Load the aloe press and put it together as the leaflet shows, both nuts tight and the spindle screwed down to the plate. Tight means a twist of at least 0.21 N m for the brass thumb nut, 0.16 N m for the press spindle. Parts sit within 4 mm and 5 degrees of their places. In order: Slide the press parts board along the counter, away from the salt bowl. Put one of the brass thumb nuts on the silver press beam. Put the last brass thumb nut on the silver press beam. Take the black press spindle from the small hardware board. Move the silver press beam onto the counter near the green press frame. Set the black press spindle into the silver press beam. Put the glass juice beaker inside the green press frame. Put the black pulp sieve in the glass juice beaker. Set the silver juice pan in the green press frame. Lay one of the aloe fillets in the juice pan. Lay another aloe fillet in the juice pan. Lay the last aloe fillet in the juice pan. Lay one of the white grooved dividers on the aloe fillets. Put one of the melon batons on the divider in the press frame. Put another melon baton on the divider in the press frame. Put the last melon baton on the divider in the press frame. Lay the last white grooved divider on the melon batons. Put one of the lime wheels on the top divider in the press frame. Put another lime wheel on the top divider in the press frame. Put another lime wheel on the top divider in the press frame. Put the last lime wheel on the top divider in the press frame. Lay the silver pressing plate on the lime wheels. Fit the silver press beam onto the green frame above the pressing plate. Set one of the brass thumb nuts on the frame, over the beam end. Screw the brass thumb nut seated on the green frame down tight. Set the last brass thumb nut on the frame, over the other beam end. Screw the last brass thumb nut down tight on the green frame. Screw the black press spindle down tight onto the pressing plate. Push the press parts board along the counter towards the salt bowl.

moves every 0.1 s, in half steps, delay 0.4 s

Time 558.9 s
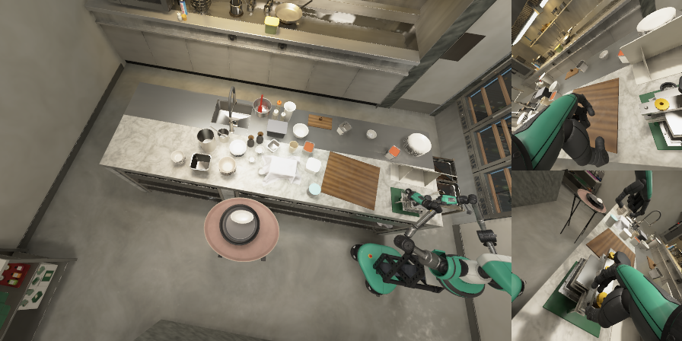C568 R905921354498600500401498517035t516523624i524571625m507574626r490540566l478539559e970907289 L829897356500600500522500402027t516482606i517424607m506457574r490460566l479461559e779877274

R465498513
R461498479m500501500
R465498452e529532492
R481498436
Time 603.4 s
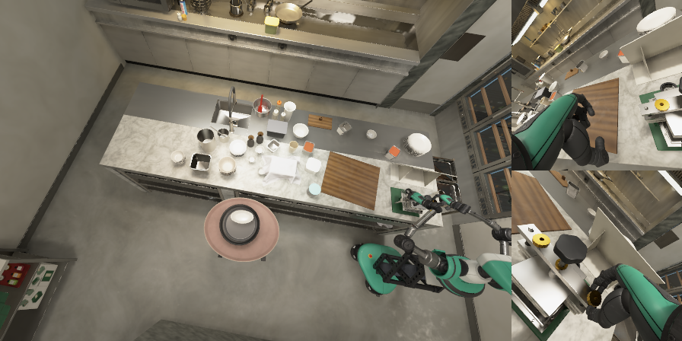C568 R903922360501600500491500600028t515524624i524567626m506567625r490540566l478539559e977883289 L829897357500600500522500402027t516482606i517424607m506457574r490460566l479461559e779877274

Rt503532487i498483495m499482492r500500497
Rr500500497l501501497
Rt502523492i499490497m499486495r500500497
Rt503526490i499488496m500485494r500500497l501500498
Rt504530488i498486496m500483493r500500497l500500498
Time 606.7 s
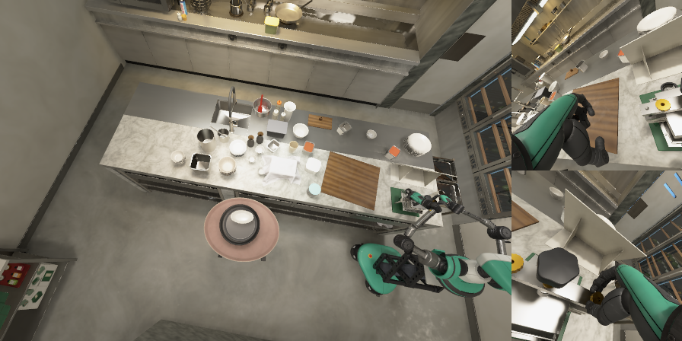C568 R901922360500600501532499595022t517529624i524563625m509569626r490543556l478542551e968881292 L829897357500600500522500402027t516482606i517424607m506457574r490460566l479461559e779877274

Rm497501499r500500504l501499505
R502494498t501500500r500500503
R502480498r500500502l500500503
R502466500r500500502l500500502
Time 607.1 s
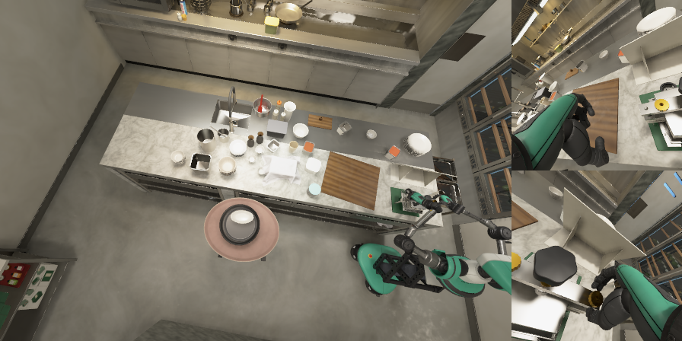C568 R902922360500600501532499595040t514519624i524574625m509576626r490541559l478540553e968881292 L830897357500600500522500402027t516482606i517424607m506457574r490460566l479461559e779877274

R500462502r500500502
R500466500r500500502
R500480500l501500501
Rr500500501
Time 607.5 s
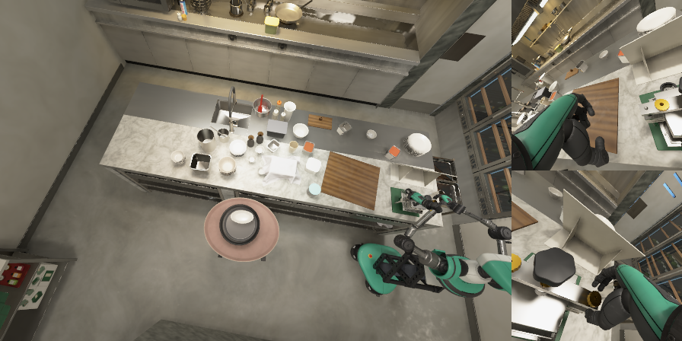C568 R902920360500600501532499595041t515518624i524575625m506575625r490541563l478540557e968881292 L830897357500600500522500402027t516482606i517424607m506457574r490460566l479461559e779877274

hold
hold
R500482500
R500464500
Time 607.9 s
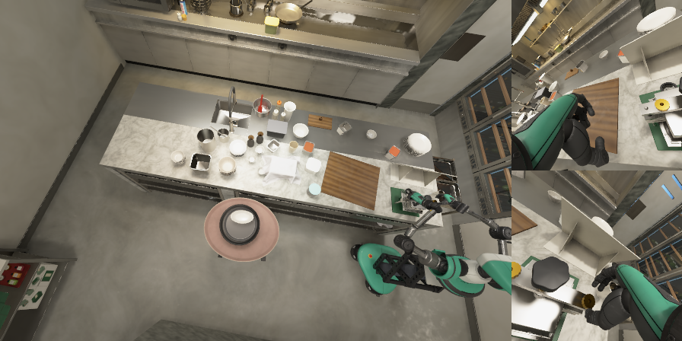C568 R902914360500600501532499595041t515518624i524575625m506575625r490541565l479540559e968878292 L829897357500600500522500402027t516482606i517424607m506457574r490460566l479461559e779877274

R504438499
R510428501500498500500
R525434503500480500500e523468489
R541456507498460500500e552484483
R560478508498446500500e574510480
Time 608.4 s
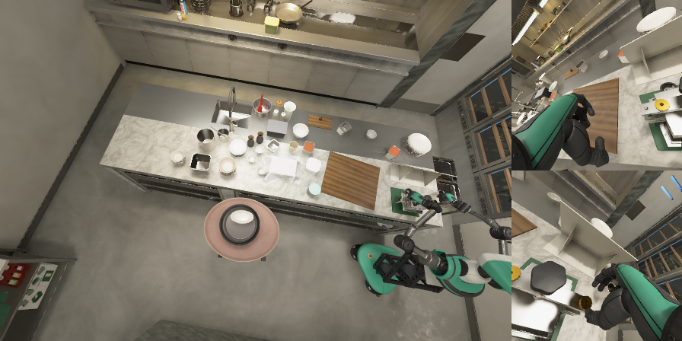C568 R902911360500600501532499595041t515518624i524575625m506575625r490541566l479540559e967877292 L830897357500600500522500402027t516482606i517424607m506457574r490460566l479461559e779877274

R566492509498442500500e579524475
R564498510500444500500
R556500509500452500500
R539498507500462500500
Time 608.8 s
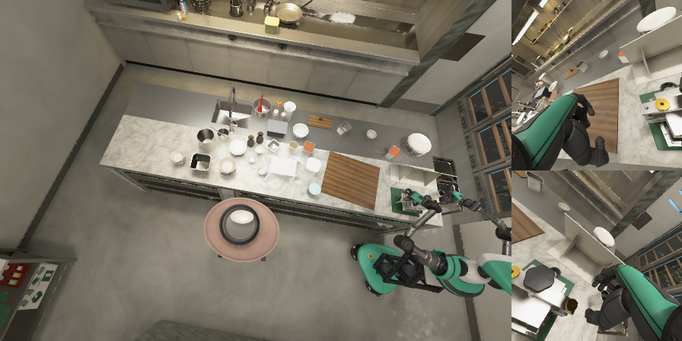C568 R907898361500600500514500599041t515518624i524575625m506575625r490541566l479540559e971872290 L829897357500600500522500402027t516482606i517424607m506457574r490460566l479461559e779877274

R527500505500474500500
R512500502500486500500
R506500499
hold
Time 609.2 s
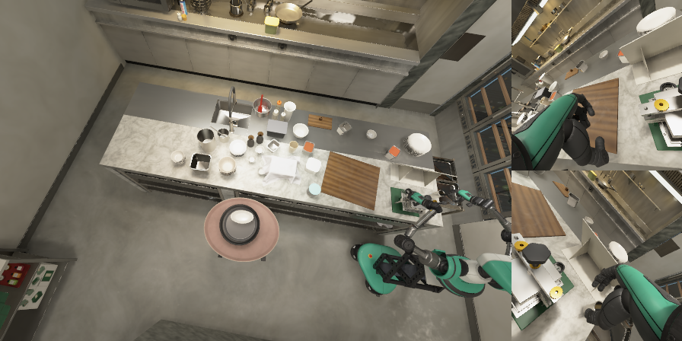C568 R920898363500600500478500598041t515518624i524575625m506575625r490541566l479540559e985876285 L830897357500600500522500402027t516482606i517424607m506457574r490460566l479461559e779877274

hold
hold
B500502504
B501506517
